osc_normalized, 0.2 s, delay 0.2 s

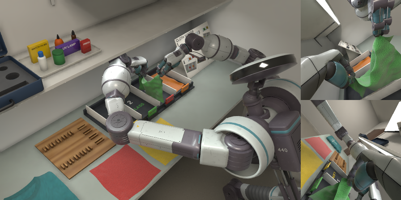R 691 -27 270, 38 36 -85, -3 93 38, 0, tips 20 45 152, 26 58 153, 6 59 153. L 852 -36 184, 5 -29 -95, -3 95 -30, 0, tips 22 -51 153, 31 -67 155, 6 -62 153. Base. Camera -143 965 1131, 53 -57 -63, -72 -69 2

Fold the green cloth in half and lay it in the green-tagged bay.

[0.107, 0.018, -0.062, 0.022, -0.008, -0.002, 1.00, 0.000, 0.000, 0.000, 0.000, 0.000, 0.000, 0.000, 0.000, 0.000, 0.117, 0.016, -0.037, 0.036, -0.004, -0.006, 1.00, 0.000, 0.000, 0.000, 0.000, 0.000, 0.000, 0.000, 0.000, 0.000, 0.000, 0.000, 0.000]
